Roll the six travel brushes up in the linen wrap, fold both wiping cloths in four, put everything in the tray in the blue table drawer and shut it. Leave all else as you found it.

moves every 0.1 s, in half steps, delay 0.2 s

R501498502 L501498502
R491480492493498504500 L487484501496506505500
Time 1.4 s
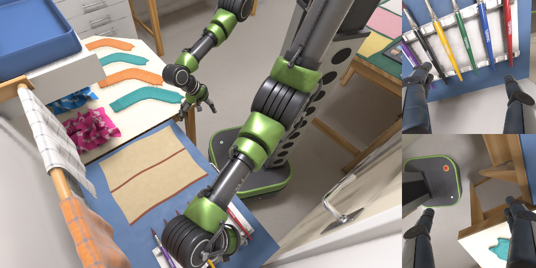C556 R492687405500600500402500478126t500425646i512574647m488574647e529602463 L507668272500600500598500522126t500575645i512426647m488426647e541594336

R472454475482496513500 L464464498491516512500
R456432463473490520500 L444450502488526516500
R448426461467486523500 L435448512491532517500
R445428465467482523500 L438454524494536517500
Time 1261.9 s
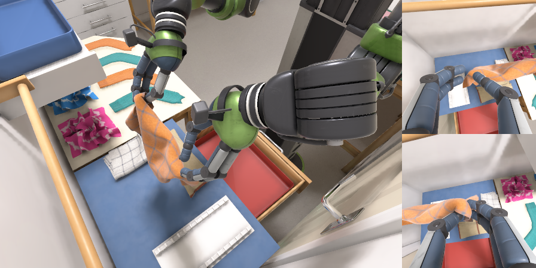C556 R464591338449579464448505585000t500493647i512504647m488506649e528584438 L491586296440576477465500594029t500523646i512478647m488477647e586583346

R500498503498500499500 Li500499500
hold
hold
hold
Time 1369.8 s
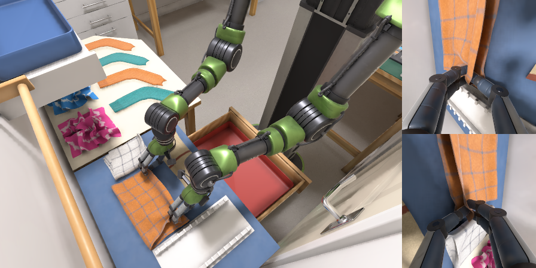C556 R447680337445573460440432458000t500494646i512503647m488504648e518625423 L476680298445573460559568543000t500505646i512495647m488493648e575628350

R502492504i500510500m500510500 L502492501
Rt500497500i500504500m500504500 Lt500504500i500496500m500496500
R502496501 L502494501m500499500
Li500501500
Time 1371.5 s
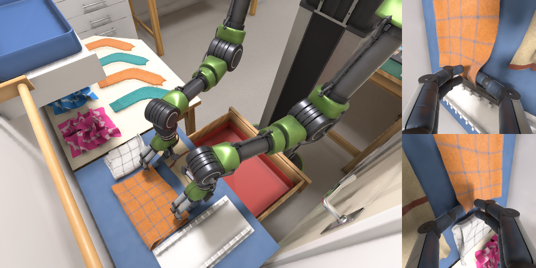C556 R452678341450579464436439454019t500481645i512517646m488517647e518626424 L481678301450579464564562546019t500519645i512483646m488482646e576628351

R509498509503500495500 L510498507503500495500
R507498505
hold
hold
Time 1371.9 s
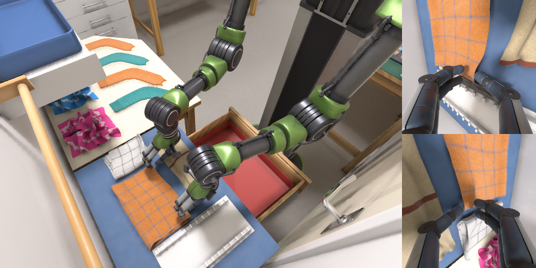C556 R454678343453582466434442453019t500481645i512517646m488517647e518626424 L484678302453582466566558548019t500519645i512483646m488482646e576628351

hold
R500496500497504498500t500492500i500508500m500508500 L503494502502496501500t500508500i500492500m500492500
R497492498496508495500 L506490502505492503500
R492484497493516493500 L508486503511484505500
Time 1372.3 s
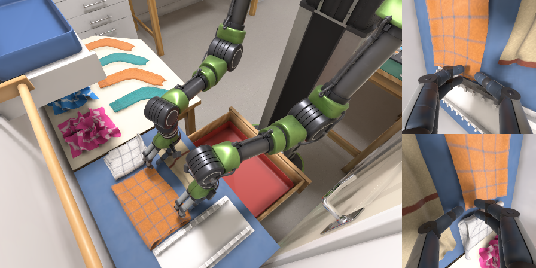C556 R455678343454582467433443452019t500481645i512518646m488517647e518626424 L484678302454582467567557548020t500519645i512483646m488482646e575628351

R489480495491524489500 L510482502514478508500
R489476492489528485500 L510478502516472509500
R487476491487530484500 L513476502517470510500
R488478489488532482500 L512476504519468508500
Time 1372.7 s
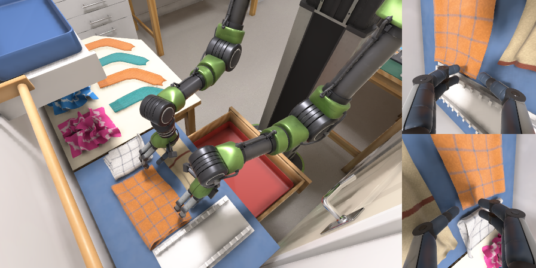C556 R453676342455583468425445463035t500474646i512525646m488525647e517625423 L485676302454583467559556559035t500526645i512475646m488475646e576629350

R486480488488532482500 L510480507519468508500
R488482486490532483500 L507484510520468507500
R489486485490532483500 L506488512520468507500
R490488483491534481500 L504488512518468505500
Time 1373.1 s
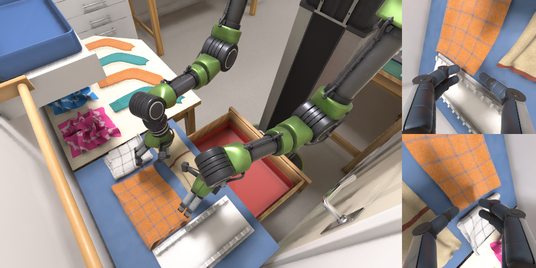C556 R450672339458586471413453485035t500473646i512525646m488525647e512623420 L487672303457584468540550577035t500527645i512475646m488474646e579629350

R493492483493534483500 L502492514518468505500
R491492481493534483500 L501492516518468505500
R491494481493532483500 L502494518519468504500
R491492481493534483500 L500492517519468504500
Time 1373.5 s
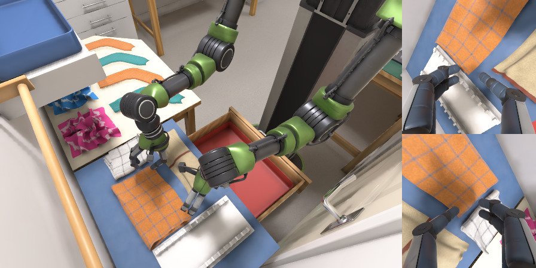C556 R449670336463590476407463507035t500473646i512525646m488525647e509620417 L488670306460587470522541589035t500527645i512475646m488474646e580630350

R492492480493532483500 L500494517519468504500
R492494480493534483500 L500494517518468505500
R493494478493534483500 L500494517518468505500
R496494478494534484500 L499494519519468504500
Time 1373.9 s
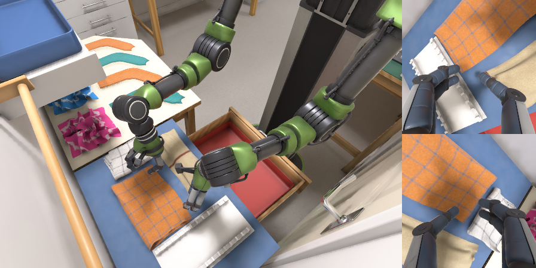C556 R447670332467592479407473525035t500473646i512525646m488525647e506618415 L487670308464589472504531595035t500527645i512475646m488474646e580630351

R497494476494532484500 L497494522519468504500
R502496472494532484500 L494496525518468503500
R506494467494534484500 L489496529518468503500
R511494464494534484500 L484496533519468501500
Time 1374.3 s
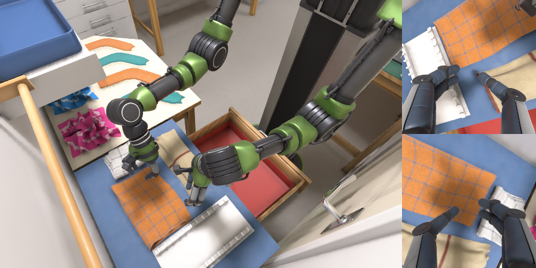C556 R446669328473595482412484545035t500473646i512525646m488525647e503615412 L487669312467591476484520597035t500527645i512475646m488474646e582630352

R516496460495534482500 L479496537519466501500
R522496455497534483500 L477498540519466501500
R525498454497534483500 L474498543519468501500
R525498454496532485500 L476498542517470500500
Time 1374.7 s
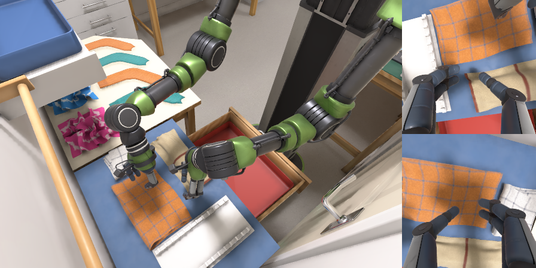C556 R449669320481597486425495565035t500473646i512525646m488525647e501611407 L483669319472594480461507592035t500527645i512475646m488474646e581630353

R524498458498530486500 L477498540517472500500
R519496467498524489500 L483498532513476499500
R513498478499518492500 L488498524510482500500
R508498489498510496500 L494498513
